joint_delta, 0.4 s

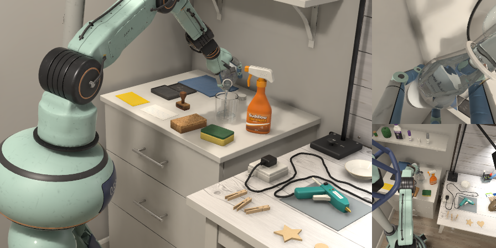R joints -63 57 70 117 -17 112, 378 687 116, 45 49 -75, -87 7 -49, 66, tips 0 -29 152, 35 22 150, -43 33 150. Torso joints 282. Camera 348 -1417 870, -6 91 -41, 100 7 2

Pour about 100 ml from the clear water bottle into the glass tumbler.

R500497505475502524485t500524492i495490500m504487500
